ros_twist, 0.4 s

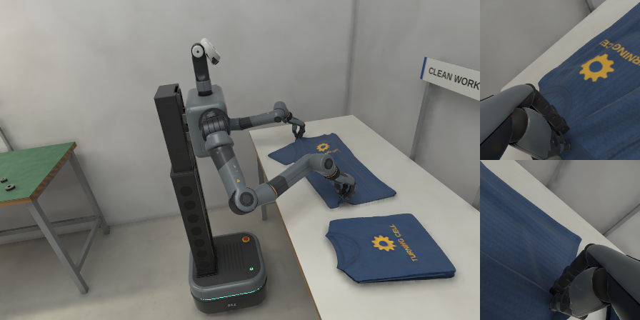R 574 -292 848, 2 1 -100, 100 4 2, 0, tips 16 36 125, 24 52 125, 6 53 125, -13 48 121. L 558 300 849, 3 0 -100, -100 -2 -3, 1, tips 16 -35 125, 24 -52 125, 6 -53 126, -13 -48 121. Base. Camera 94 -1243 1655, 5 86 -51, 99 -12 -11

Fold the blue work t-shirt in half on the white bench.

right_twist: {linear: {x: 0.006, y: -0.001, z: 0.022}, angular: {x: 0.00, y: -0.01, z: 0.00}}
right_gripper: {position: 0.001}
right_thumb: {thumb_x: 0.000, thumb_y: 0.000, thumb_z: 0.000}
right_index: {index_x: 0.000, index_y: 0.000, index_z: 0.000}
right_middle: {middle_x: 0.000, middle_y: 0.000, middle_z: 0.000}
right_ring: {ring_x: 0.000, ring_y: 0.000, ring_z: 0.000}
left_twist: {linear: {x: 0.004, y: 0.000, z: 0.022}, angular: {x: 0.00, y: -0.02, z: 0.00}}
left_gripper: {position: 0.000}
left_thumb: {thumb_x: 0.000, thumb_y: 0.000, thumb_z: 0.000}
left_index: {index_x: 0.000, index_y: 0.000, index_z: 0.000}
left_middle: {middle_x: 0.000, middle_y: 0.000, middle_z: 0.000}
left_ring: {ring_x: 0.000, ring_y: 0.000, ring_z: 0.000}
cmd_vel: {linear: {x: 0.000, y: 0.000}, angular: {z: 0.000}}
